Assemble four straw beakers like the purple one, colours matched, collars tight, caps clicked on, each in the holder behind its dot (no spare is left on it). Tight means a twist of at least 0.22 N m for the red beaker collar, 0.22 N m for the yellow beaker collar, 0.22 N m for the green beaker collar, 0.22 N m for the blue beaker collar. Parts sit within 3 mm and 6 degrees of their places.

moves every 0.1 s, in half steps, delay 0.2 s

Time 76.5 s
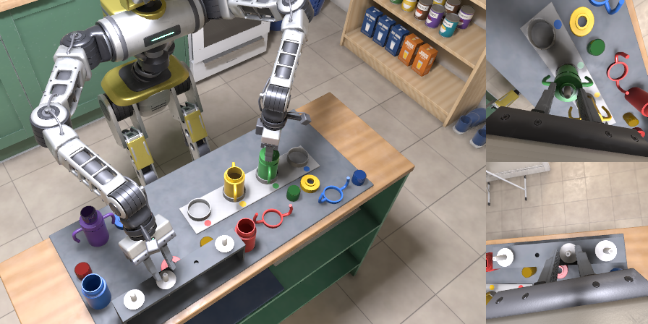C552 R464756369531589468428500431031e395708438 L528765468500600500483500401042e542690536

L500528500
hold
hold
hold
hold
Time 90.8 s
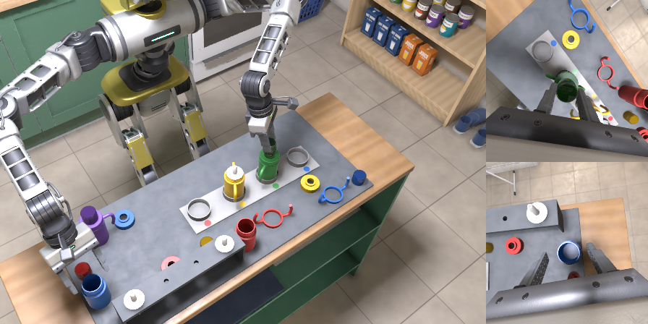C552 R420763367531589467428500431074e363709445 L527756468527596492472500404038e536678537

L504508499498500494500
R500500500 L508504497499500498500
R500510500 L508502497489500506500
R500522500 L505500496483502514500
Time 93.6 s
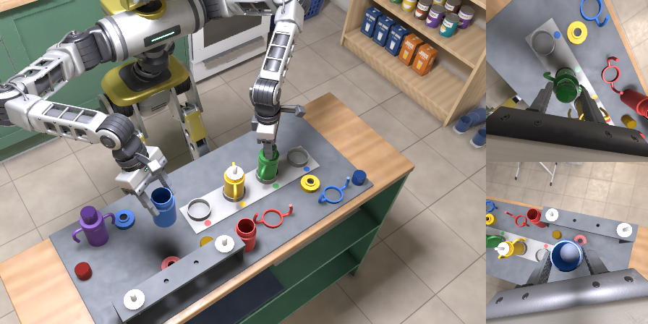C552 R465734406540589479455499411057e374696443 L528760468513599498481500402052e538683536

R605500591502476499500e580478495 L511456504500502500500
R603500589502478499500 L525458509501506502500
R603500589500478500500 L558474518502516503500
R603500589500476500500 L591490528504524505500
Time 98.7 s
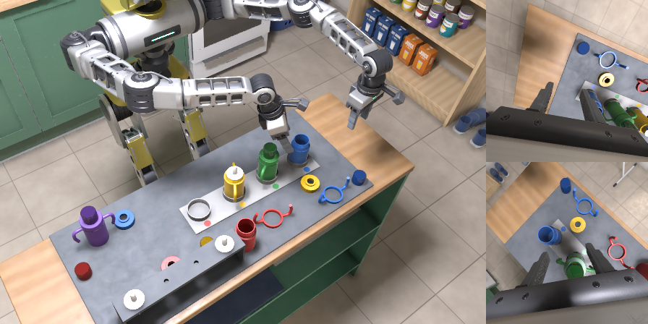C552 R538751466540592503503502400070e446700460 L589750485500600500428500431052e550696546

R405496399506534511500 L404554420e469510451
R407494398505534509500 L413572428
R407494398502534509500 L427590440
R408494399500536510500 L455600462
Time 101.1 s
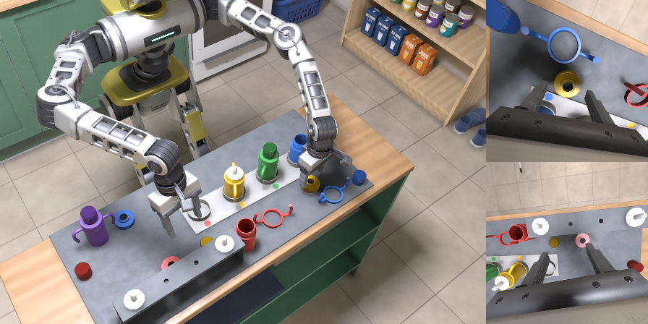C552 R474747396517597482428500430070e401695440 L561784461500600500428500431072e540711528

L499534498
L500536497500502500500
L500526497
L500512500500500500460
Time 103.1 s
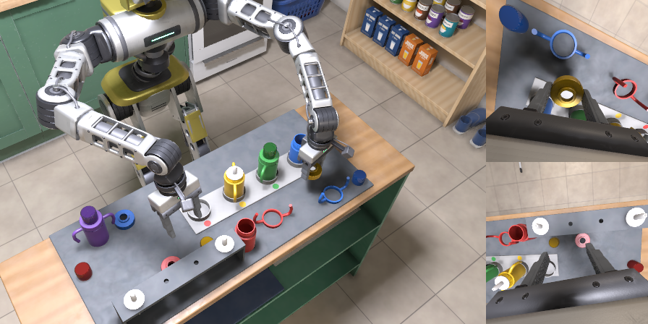C552 R474747396517597482428500430070e401695440 L558771460500600500433500425056e540704529

L381424482501406502500e456430489
L376448481501402502500
L376472481500400500500
L376490481498398501500
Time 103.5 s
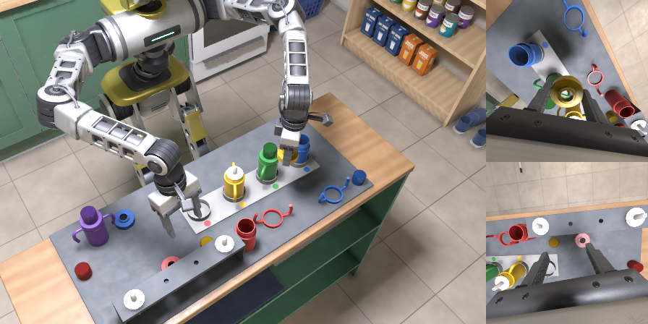C552 R474747396517597482428500430070e401694440 L536751456500600500487500401056e534688528

L391502484500412503500
L419510488501434502500
L453526492500460500500
L482544496498484501500
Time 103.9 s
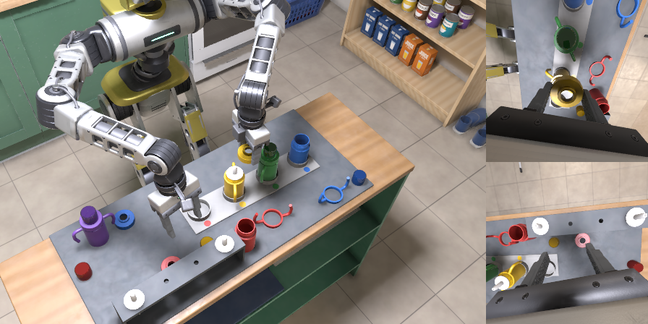C552 R474747396517597482428500430070e401694440 L509747452500600500556500417056e522681522

L497542500
L500522500
L500508500
hold
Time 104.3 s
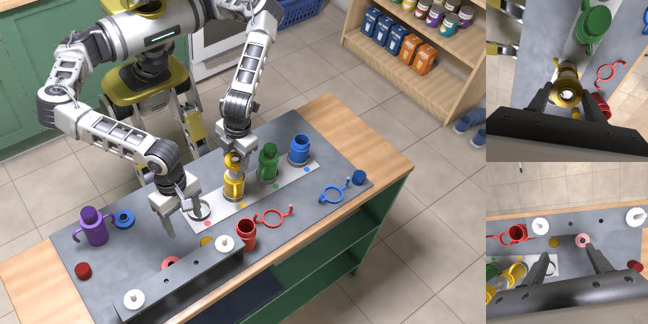C552 R474747396517597482428500430070e401694440 L503755451500600500570500429056e519683519

hold
L500510500502498499500
L501524502
L500538500
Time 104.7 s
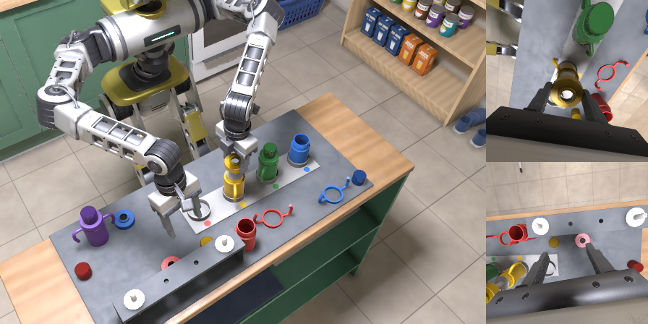C552 R474747396517597482428500430070e401694440 L503756451500600500570500429056e519683519

L500546500
L500540500
L501530502
L500522500500506500500
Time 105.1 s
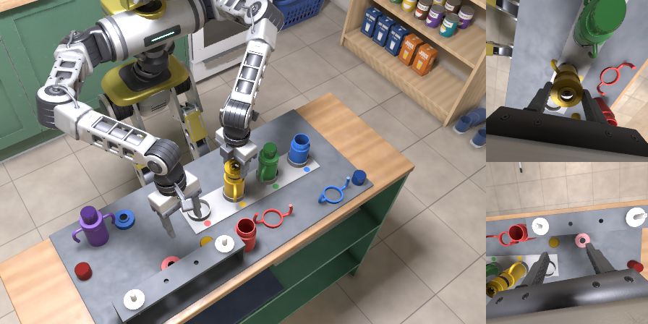C552 R474747396517597482428500430070e401694440 L503762451500600501571500429056e519686517

L500516500500518500500
L500512500500554500500
L500512500500588500500
L500512500500606500500
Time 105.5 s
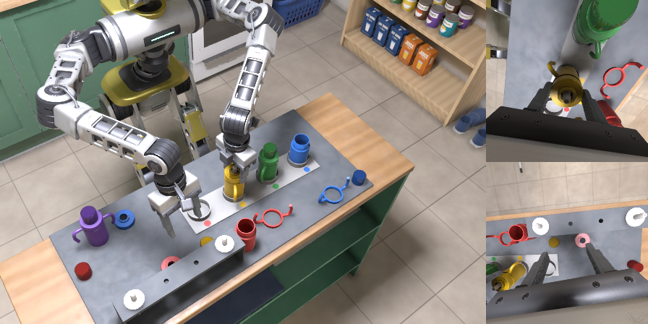C552 R474747396517597482428500430070e401694440 L503768451500600501566500425056e520689517

L500512500500614500500
L500512500500614500500
R502500499 L501512502500614500500
L501512502501614502500
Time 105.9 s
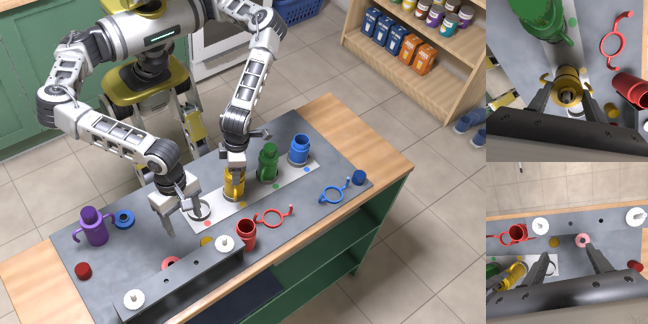C552 R474747396517597482428500430070e401694440 L503768451501600500498500400056e522692517

L501512502501614502500e507516499
L500512503500614500500
L500512503502614499500
L501512502503614500500
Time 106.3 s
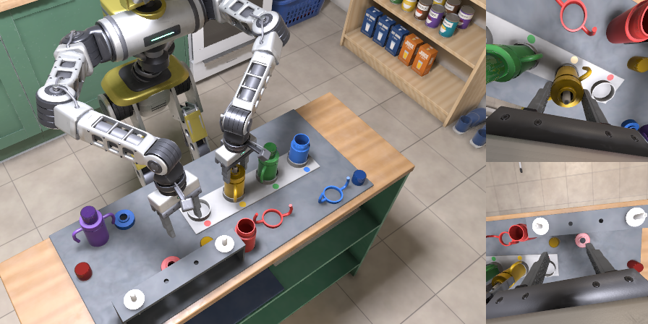C552 R474747396517597482428500430070e401695440 L503768451500600500430500428056e525695517

L501512502503614500500
L502512503502614499500
L502512503502614499500
L502512503502614499500
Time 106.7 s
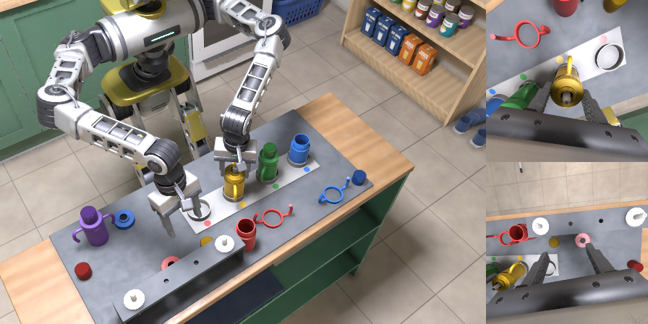C552 R474747396517597482428500430070e401695440 L503768451500600500401500516056e526699518

L504512502502614499500
L504512502502614499500e502508499
L503512500502614499500
L503512500502614499500
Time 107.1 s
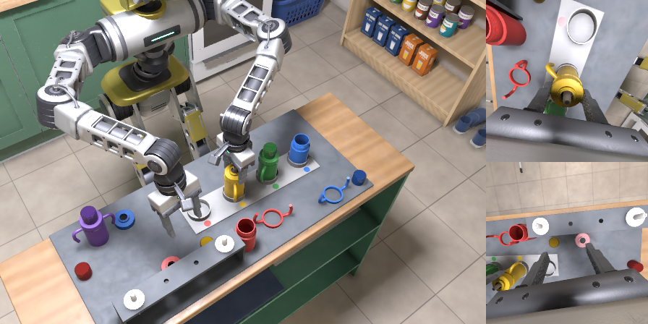C552 R474747396517597482428500430070e401695440 L503768451500600499439501579056e528701518

L504512502502614499500
L504512502502614499500
L503512500502614499500
L503512500502614499500
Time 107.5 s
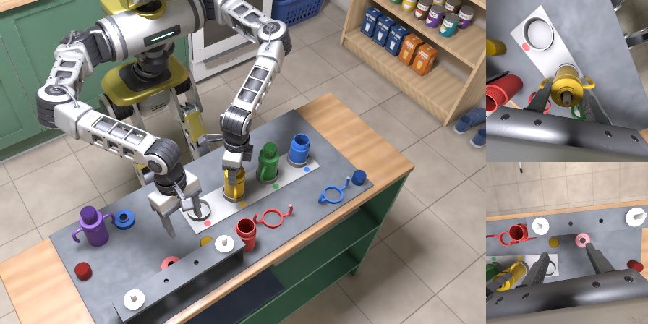C552 R474747396517597482428500430070e401695440 L503768451500600500531500595056e528703518

L503512500502612499500
L503510500502604499500
L503506500502588499500
L503502500502554499500
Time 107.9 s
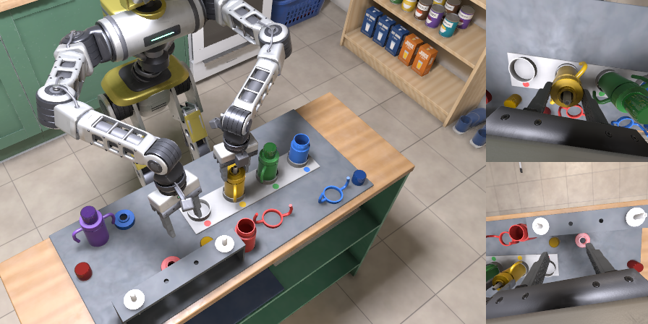C552 R474747396517597482428500430070e401695440 L503768451500600500592500539056e529705518

L501500502502520499512
hold
hold
hold
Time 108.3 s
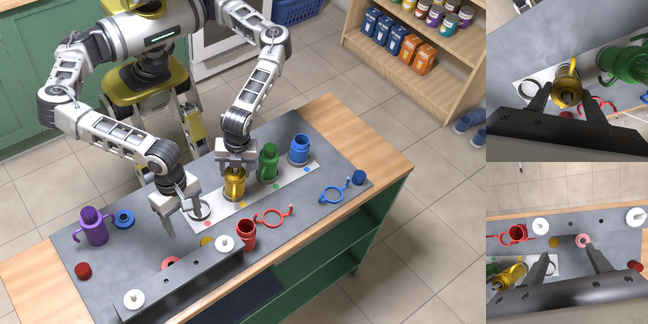C552 R474747396517597482428500430070e401695440 L503768451500600500600500497068e529706518

hold
L502496499
L500490500500496500500
L499480498500472500500
L499474498500442500500e496478501
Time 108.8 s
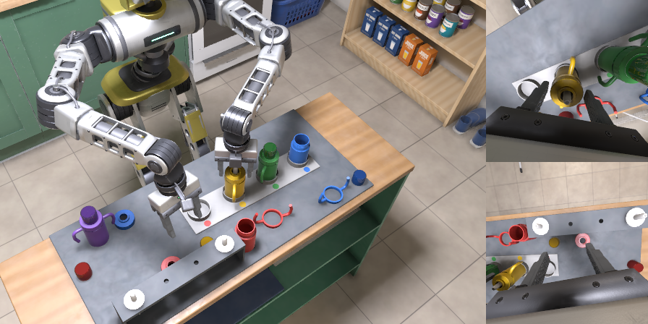C552 R474747396517597482428500430070e401694440 L503768451500600500600500498068e529706518

L500482500500414500500e497478502
L500494500500396500500
L498500501500388500500
L500500500500388500474
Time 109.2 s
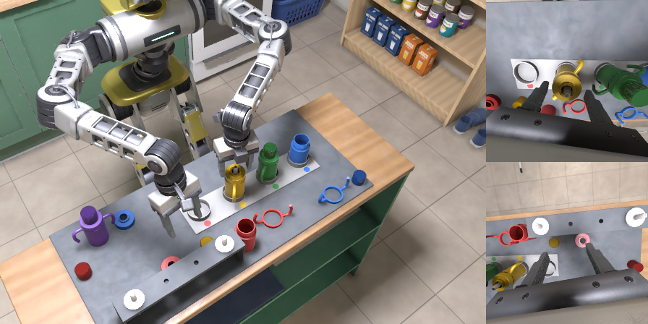C552 R474747396517597482428500430070e401694440 L503763451500600500588500547068e528702518

L500500500500388500500
L500500500499386498500
L500500500499388498500
L500500500500388500500e496486501
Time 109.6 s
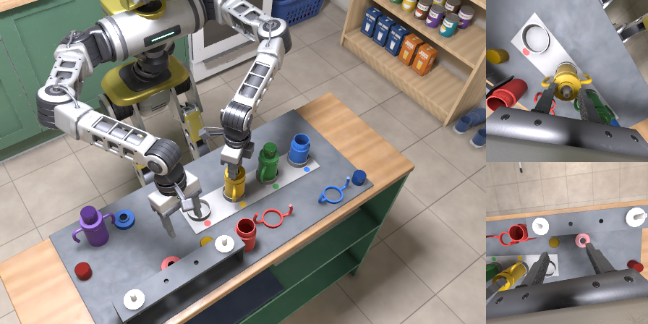C552 R474747396517597482428500430070e401694440 L503763451500600501522499597042e528701518

L500500500498386501500
L500500500497388500500
L500500500500388500500
L500500500500388500500
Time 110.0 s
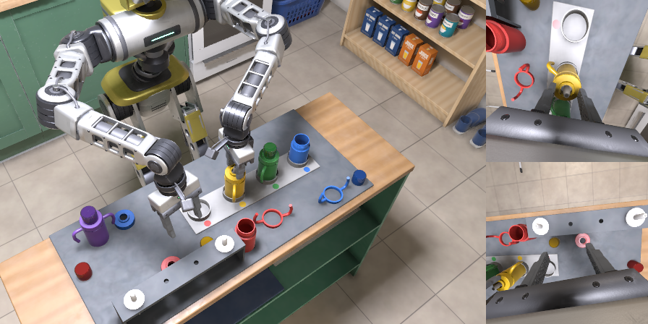C552 R474747396517597482428500430070e401694440 L503763451500600500441500580042e527698518

L500500500500388500500e492484499
L500500500500386500500
L499500498500386500500
L500500500500388500500
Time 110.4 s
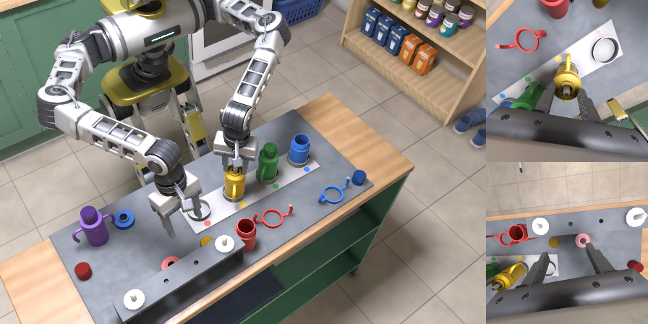C552 R474747396517597482428500430070e401695440 L503763451500600500400500508042e526695518

L500500500500388500500
L500500500500388500500
L500500500500390500500e489482499
L500500500500400500500
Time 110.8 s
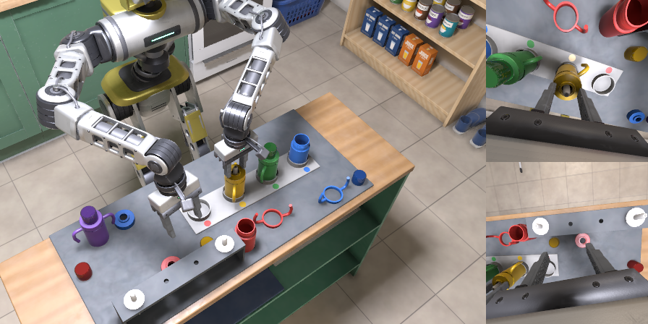C552 R474747396517597482428500430070e401695440 L503763451500600500429500429042e524693518

L500506500500434500500
L500514500500470500500
L500522500500490500500
L500524500
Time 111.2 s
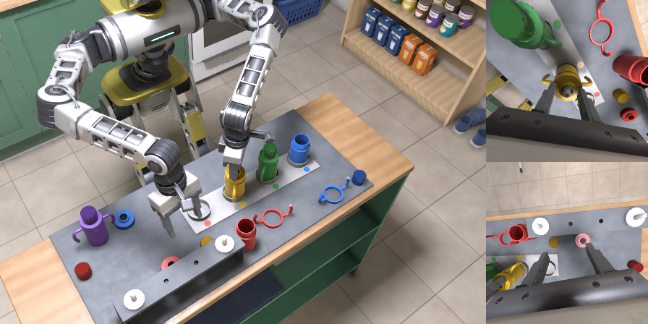C552 R474747396517597482428500430070e401694440 L503764451500600500483500401042e522690518

L500526500
hold
hold
hold
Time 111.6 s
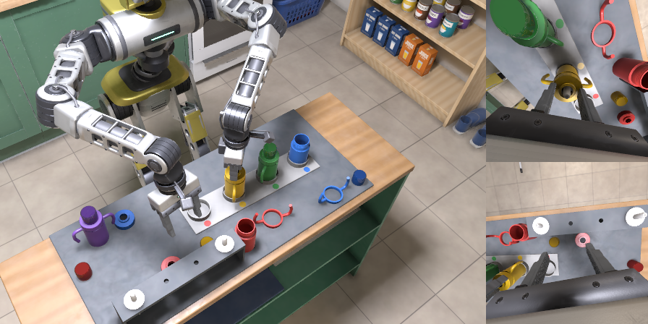C552 R474747396517597482428500430070e401694440 L503765451500600500486500401042e522690517

hold
hold
R502502496
R502502493
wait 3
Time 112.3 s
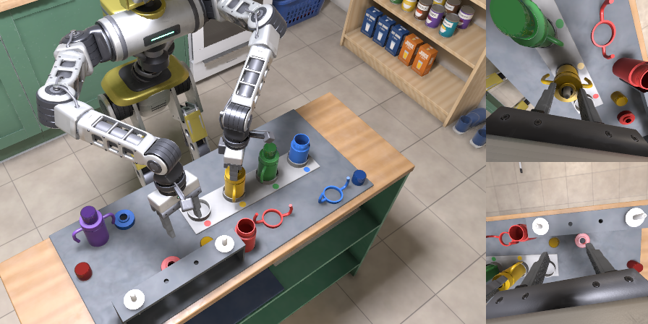C552 R474747396517597482428500430070e402695440 L503765451500600500486500401042e522690517

L501528502500530500500
L501530502500564500500
L500532500503590500500
L500536500503606500500
L500540503501614502500
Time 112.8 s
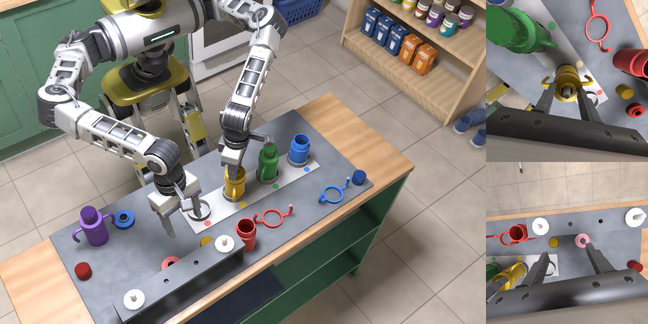C552 R474747396517597482428500430070e402695440 L503765451500600500464500407042e523691517

L500542503501616502500
L498546501503616500500e506526498
L498548501503616500500e505528496
L498550501503618500500
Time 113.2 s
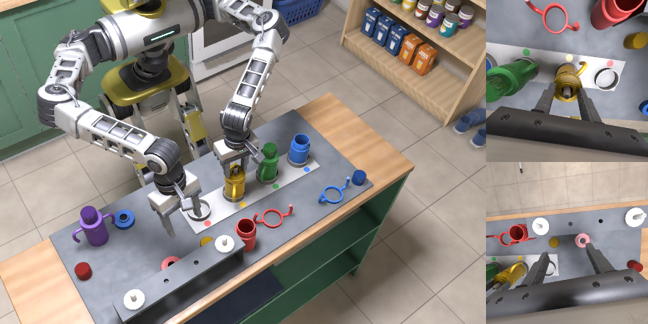C552 R474746396517597482428500430070e402695440 L503765451500600499407500462042e525695518

L498552501503618500500
L498552501504616499500
L498552501504616499500
L498550501502616499500
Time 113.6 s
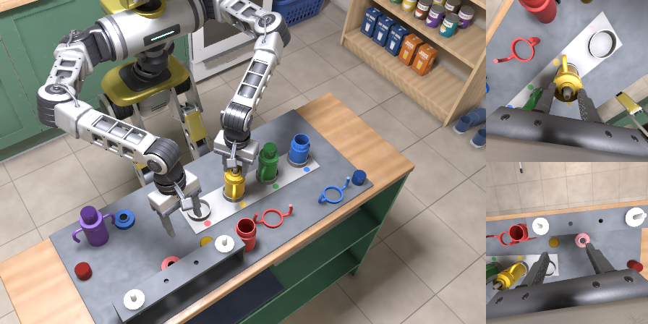C552 R474746396517597482428500430070e402695440 L503765451500600499411500546042e526697518

L498550504502616499500
L498550501503616500500
L498550501503616500500
L498550504502616499500
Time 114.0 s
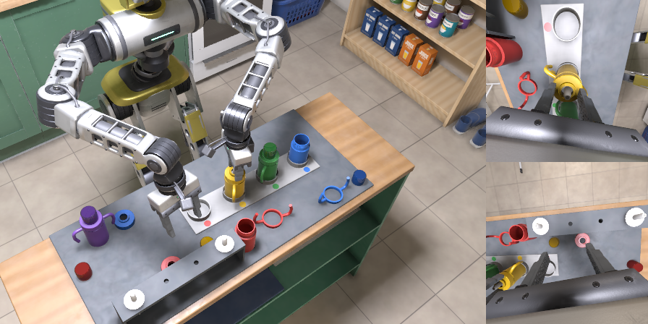C552 R474746396517597482428500430070e402695440 L503765450500600499476501597042e527700518

L498550504503618500500e504524499
L498550504503618500500
L498550504503614500500
L498550504504602502500
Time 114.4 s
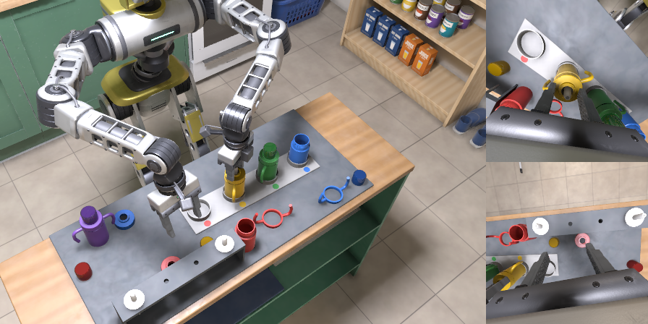C552 R474746396517597482428500430070e402695440 L503765450501600499558500581042e528702518

L500550503506588501500
L501550504504568499500
L502550506503548500500
L502550506504528499500
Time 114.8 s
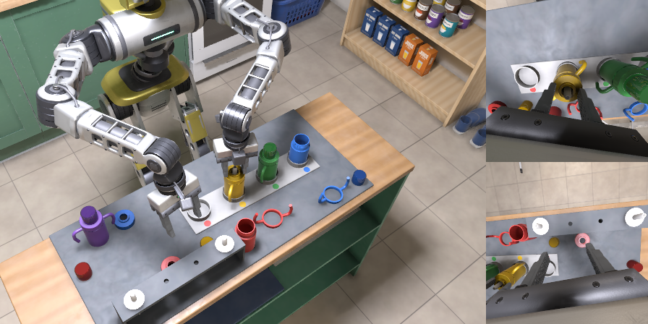C552 R474746396517597482428500430070e402695440 L503765450500600499598500520042e528704518

hold
hold
hold
hold
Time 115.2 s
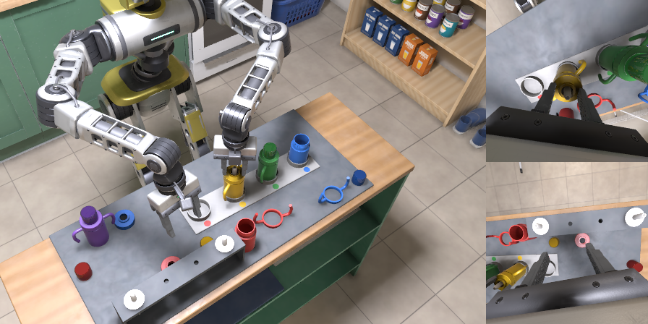C552 R474746396517597482428500430070e402695440 L503765450500600498600500499042e528704518

R503506495
R503508495
hold
hold
hold
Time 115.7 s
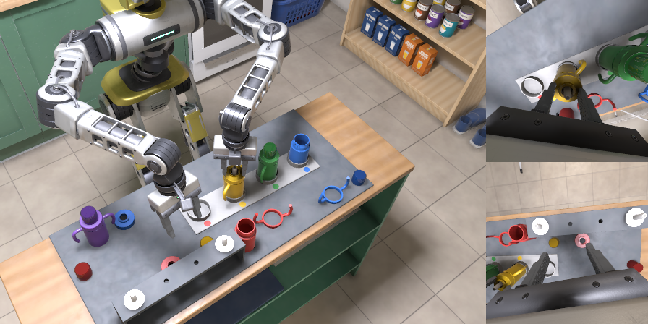C552 R474747396517597482428500430070e402695440 L503765450500600498600500498042e528704518

R515518503 L504534505
R528538513501502502484 L504520505
R544566527 L504500505
R554588536 L504476505
R546606532 L503442500
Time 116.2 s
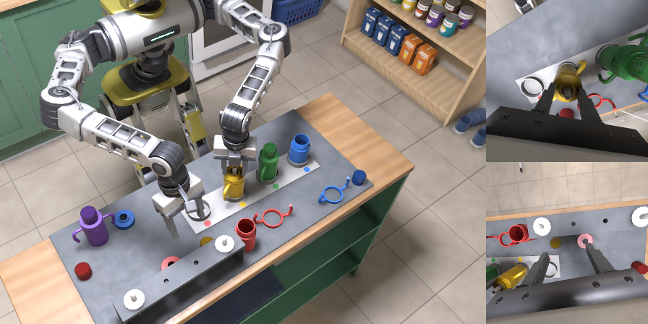C552 R477751398517597482428500431064e404696440 L503765450500600499600500498042e528704518

R530608522 L504424499500496500500
R513590510 L513442500499478498500
R504564505 L526470500499456496500
R500534500 L541488501497430492500e505480509
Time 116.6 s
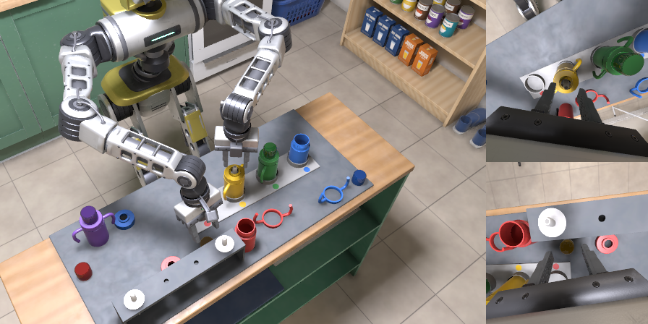C552 R486772404516597482427500431054e412705440 L503755451500600500600500499042e528699519

L553498499495408491500e508484514
L558500500491400492500e511488511
L558500500490398490500
L560500501488398491500
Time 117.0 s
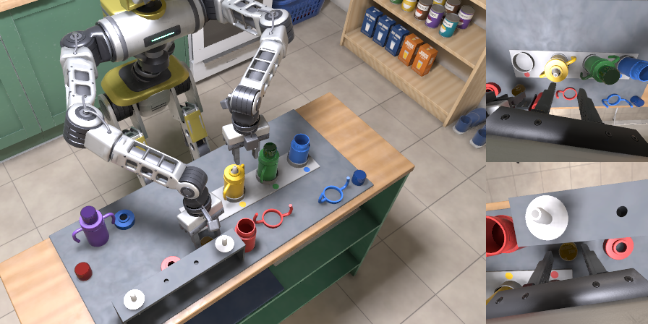C552 R487781405516597482428500431054e413710440 L512750451505600499588495548042e529695521

L558502500487398493500
R500502500 L558502500484398492500
L558500500481398492500
L561500500478398492500
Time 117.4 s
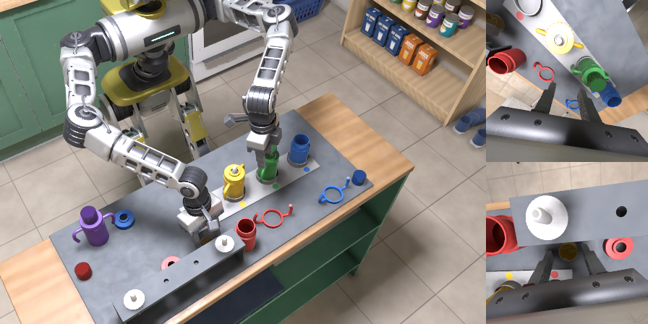C552 R487781405517597482428500431054e413710440 L523750451512599498538497593042e531693523

L560500501477398493532
L558500500475400494500e504492505
L558500500473400495500
L557500498471400495500
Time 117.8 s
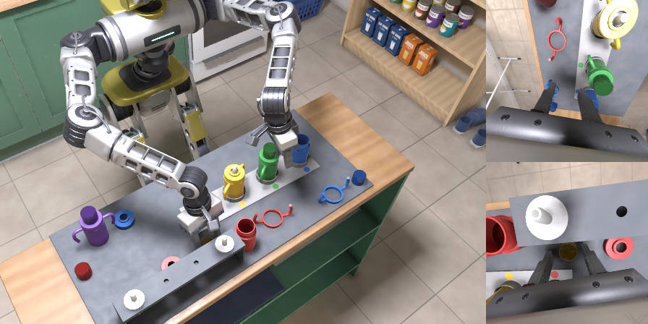C552 R487781405517597482428500431054e413710440 L538750451522598496453514587057e533692525

L558500500471402495500
L558500500468402495500
L558500500465402494500
L558498500463404496500
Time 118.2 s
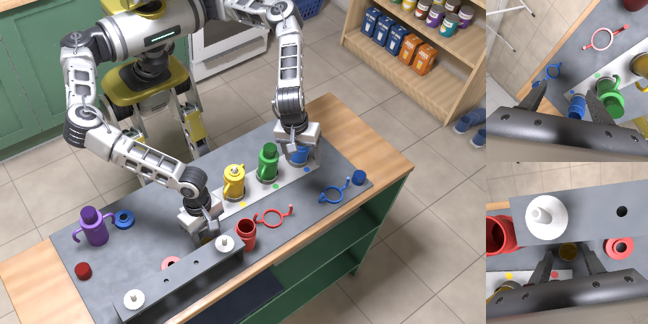C552 R487781405516597482428500431054e413710440 L549750451528596495411528536074e534692526

L558500500462404497500
L557504501460404498500
L557512501458406498500
L556536499459414497500
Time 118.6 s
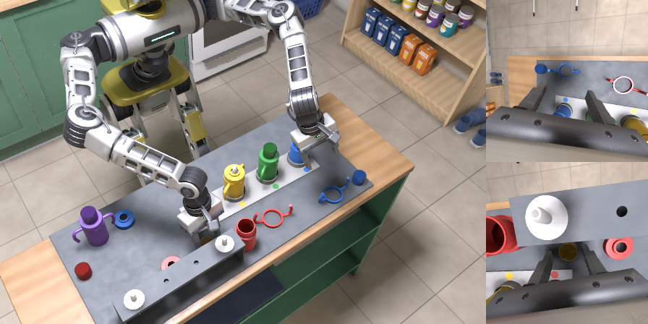C552 R487781405516597482428500431054e413710440 L564750452537593493418529450074e535693527

L548562500463424498500
L533584500473448498500e503538490
L518590501486472498500
L506572501494488499500
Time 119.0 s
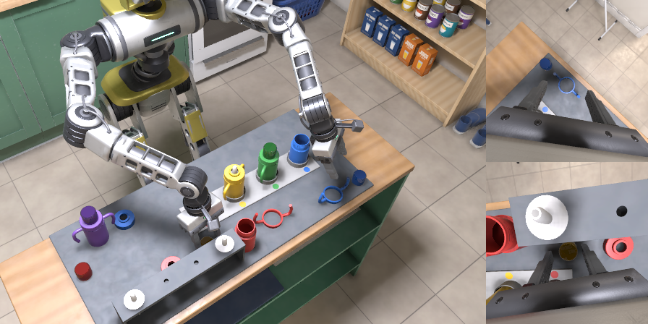C552 R487781405516597482428500431054e413710440 L576758452543590492468507405074e536699526

L500548500497496500500
L500522500
L500506500
hold
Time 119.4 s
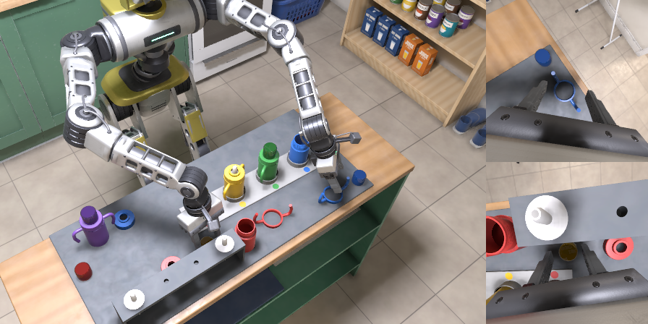C552 R487781404516597482428500431054e413710440 L578773452545589492482500402074e536706524

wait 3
R498498501
R498496504
hold
R498500501
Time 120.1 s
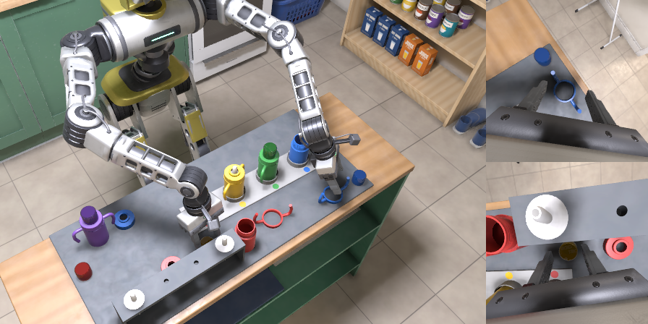C552 R487781405517597482428500431054e413710440 L578774452545589492482500402074e536707524

hold
hold
R499510498
R496520498
R497532500
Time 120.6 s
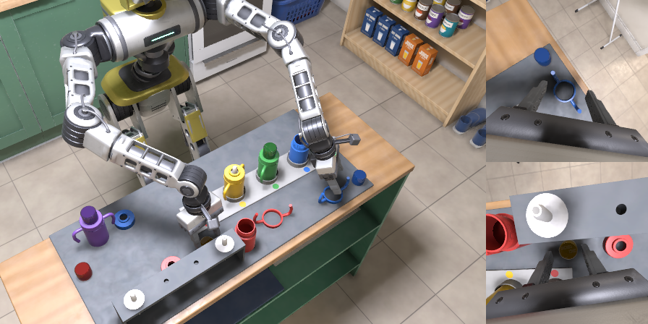C552 R486781405516597482428500431054e412709440 L578774452545589492482500402074e536707524

R500538500
R500530500
R500514500500500500460
R500506500500500500460
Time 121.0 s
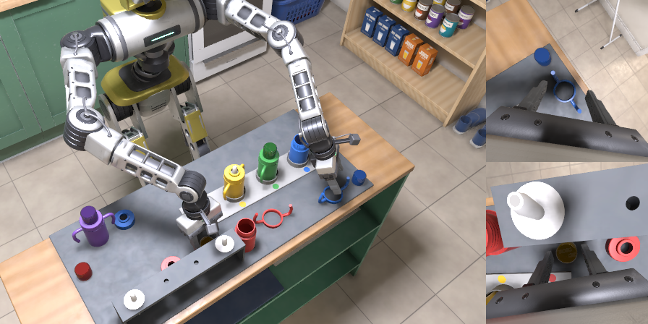C552 R486787405516597483428500431054e413713440 L578774452545589492482500402074e536707524

R500502500500500500463
hold
hold
hold
hold
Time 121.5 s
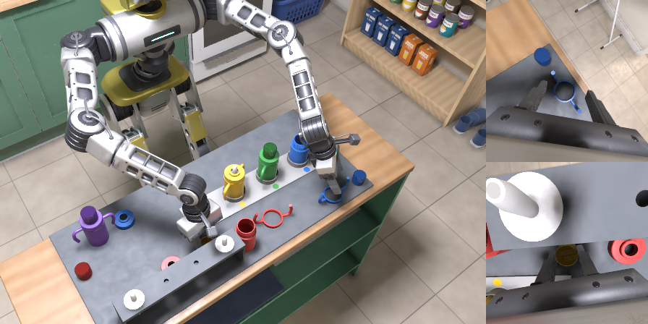C552 R486789405516597482428500431037e413713440 L578774452545589492482500402074e536707524

hold
R500498500
R500484500
R502460503
R509428518e491454502 L500500500
R515404539e492442503
R529394572e497434510
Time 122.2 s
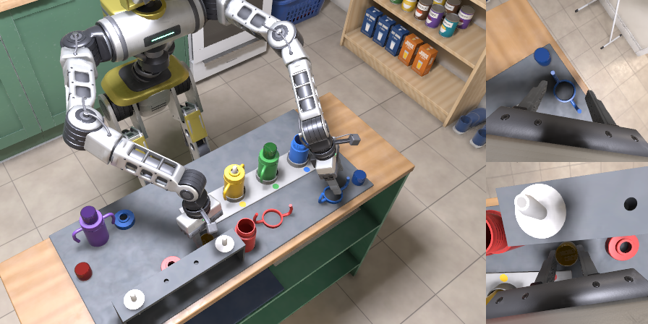C552 R486783406517597483428500431037e412711440 L578774452545589492482500402074e536707524

R542394602e512432516
R549402620e527436522
R549418624e537444527
R545450615
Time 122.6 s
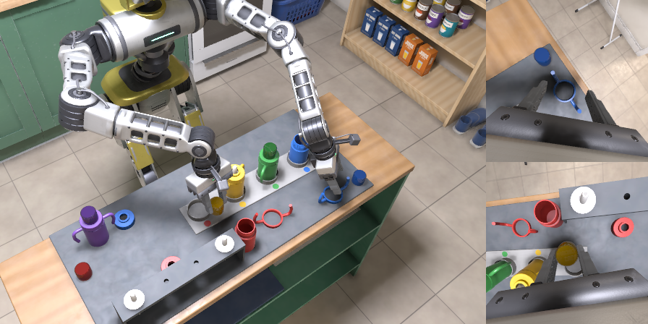C552 R493760423517597482427500431037e412697441 L578774452545589492482500402074e536707524

R541478600
R528496567
R514506534
R506514513
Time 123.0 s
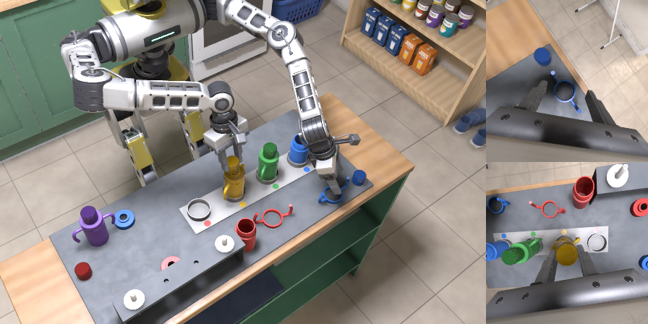C552 R502750447516597482427499431037e421688447 L578774452545589492482500402074e536707524

R501522504502498499500
R500516500
hold
hold
